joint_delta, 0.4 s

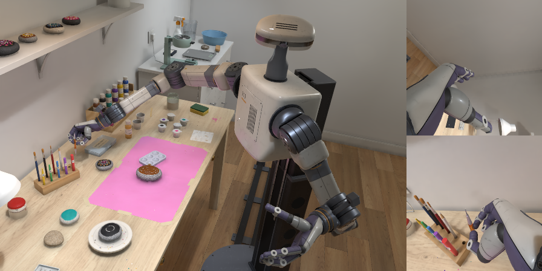R joints 62 58 -87 70 25 -13 123, 714 -412 123, 51 53 -68, 74 -67 4, 0, tips 17 35 106, 19 54 108, 7 44 68, -9 41 60, -21 40 55. L joints -30 14 77 139 80 -56 94, 313 503 403, 91 -37 17, -41 -81 42, 96, tips 15 12 123, 21 -106 124, 4 -106 125, -13 -107 122, -28 -104 102. Torso joints 720. Base. Camera 716 1039 1030, -32 -80 -51, -94 33 8

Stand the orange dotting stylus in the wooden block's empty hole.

R534450462456548493477501t500502499i500497498m500500500r500500500l500500500 B500500500
